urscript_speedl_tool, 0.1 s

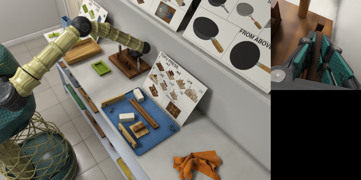R -29 1098 1421, -38 67 64, 80 -11 59, 14. Base. Camera 1187, 0 73 68, 100 1 0

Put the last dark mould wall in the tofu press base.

speedl(in_tool([-0.008, 0.006, 0.000, 0.17, -0.01, 0.15]), a=5)
rq_move(255)
set_base([0.000, 0.000, 0.00])
